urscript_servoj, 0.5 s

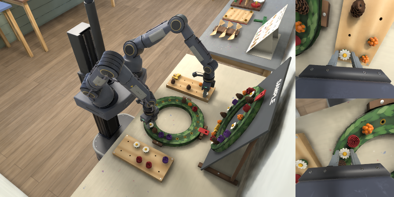R joints -13 42 -1 120 -42 29 60, 377 -124 41, 0 0 -100, 16 99 0, 34. L joints 5 52 -5 78 -22 49 15, 560 274 43, 0 0 -100, -16 99 0, 39. Torso joints 532. Base. Camera 825 -769 1105, -39 56 -73, 85 53 -5
servoj([-0.2198, 0.7247, -0.0180, 2.0994, -0.7344, 0.5007, 1.0422]) # right
rq_move(177) # right
servoj([0.0930, 0.9002, -0.0861, 1.3695, -0.3754, 0.8566, 0.2607]) # left
rq_move(165) # left
set_torso([0.532])
set_base([0.000, 0.000, 0.0000])

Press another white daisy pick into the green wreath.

servoj([-0.2181, 0.7445, -0.0251, 2.0934, -0.7411, 0.4887, 1.0446]) # right
rq_move(203) # right
servoj([0.0924, 0.9018, -0.0856, 1.3647, -0.3746, 0.8612, 0.2602]) # left
rq_move(203) # left
set_torso([0.531])
set_base([0.000, 0.000, -0.0002])
